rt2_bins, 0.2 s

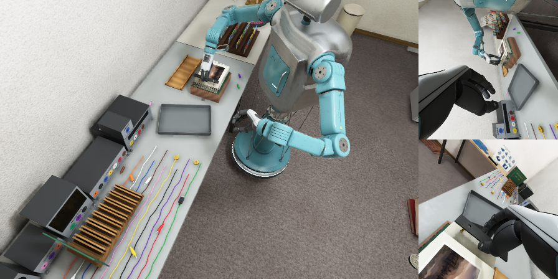R 447 -170 147, 1 0 -100, 65 76 0, 18, tips 14 30 124, 24 62 125, 6 62 125. L 468 293 301, 60 -33 -73, 25 94 -21, 15, tips 15 -32 125, 24 -62 125, 6 -62 126. Base. Camera 805 831 1110, -21 -51 -83, -95 31 5

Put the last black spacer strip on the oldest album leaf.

0 127 128 126 128 128 126 248 128 128 128 128 128 128 128 128 128 128 128 128 128 128 128 214 128 128 128 128 128 128 128 128 128 128 128 128
